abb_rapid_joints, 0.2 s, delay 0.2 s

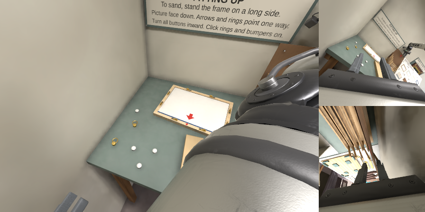R joints 36 116 -79 41 -72 79 -94, -42 -821 308, -40 -20 -89, 39 -92 3, 27. L joints -29 9 -7 124 92 -58 -52, 283 18 151, 36 -93 0, -78 -30 55, 49. Torso joints 484. Base. Head -47 46. Camera 95 -59 538, 47 -51 -72, -73 -68 0
T_ROB_R: MoveAbsJ [35.6,116.5,-78.7,40.5,-72.5,78.7,-94.2], vmax, fine, tool0;
T_ROB_R: g_MoveTo 27.1;
T_ROB_L: MoveAbsJ [-28.8,9.2,-7.3,124.1,91.8,-58.1,-51.6], vmax, fine, tool0;
T_ROB_L: g_MoveTo 48.6;
Set_torso [483.8];
Set_base [0.0,0.0,0.0];
Set_head [-47.3,45.9];

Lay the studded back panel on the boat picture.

T_ROB_R: MoveAbsJ [33.2,112.4,-76.1,32.6,-72.2,83.3,-99.3], vmax, fine, tool0;
T_ROB_R: g_MoveTo 0.1;
